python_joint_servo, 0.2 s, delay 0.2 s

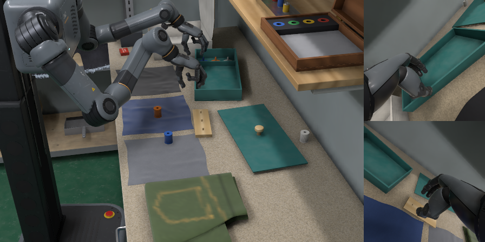R joints 31 12 -56 104 -4 -89 62, 524 64 937, 7 0 -100, 100 6 7, 41, tips 17 19 124, 26 76 125, 6 77 124, -13 40 66. L joints -1 30 12 107 38 -68 -10, 545 424 903, 10 -1 -100, -98 14 -10, 41, tips 17 -19 123, 26 -76 125, 6 -77 124, -13 -40 67. Torso joints 707. Base. Camera 523 -1598 1805, -2 85 -53, 100 1 -3
right.servo_j([0.536, 0.207, -0.974, 1.814, -0.073, -1.559, 1.079])
right.gripper.move(0.041)
right.move_thumb(0.017, 0.019, 0.124)
right.move_index(0.026, 0.076, 0.125)
right.move_middle(0.006, 0.077, 0.124)
right.move_ring(-0.013, 0.040, 0.066)
left.servo_j([-0.012, 0.517, 0.202, 1.868, 0.665, -1.181, -0.175])
left.gripper.move(0.041)
left.move_thumb(0.017, -0.019, 0.123)
left.move_index(0.026, -0.076, 0.125)
left.move_middle(0.006, -0.077, 0.124)
left.move_ring(-0.013, -0.040, 0.067)
torso.move(0.707)
base.move(0.000, 0.000, 0.000)

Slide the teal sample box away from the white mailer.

right.servo_j([0.787, 0.077, -1.153, 1.534, 0.035, -1.490, 1.292])
right.gripper.move(0.046)
right.move_thumb(0.017, 0.015, 0.124)
right.move_index(0.026, 0.078, 0.125)
right.move_middle(0.006, 0.078, 0.124)
right.move_ring(-0.013, 0.039, 0.067)
left.servo_j([-0.014, 0.513, 0.201, 1.814, 0.677, -1.131, -0.219])
left.gripper.move(0.046)
left.move_thumb(0.017, -0.015, 0.124)
left.move_index(0.026, -0.078, 0.125)
left.move_middle(0.006, -0.078, 0.124)
